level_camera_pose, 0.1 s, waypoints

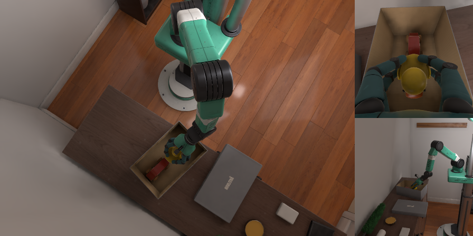R -25 1037 -46, -51 72 -48, -69 0 73, 22, tips 18 -22 144, 18 16 142, -18 39 146, -18 -39 146. Camera 1140, 0 99 12, 100 0 0
R494759239449572452431500573022t500500500i500500500m500500500r500500500

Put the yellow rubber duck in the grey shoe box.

R494772239449572452431500573022t500501500i500499500m500476495r500524495
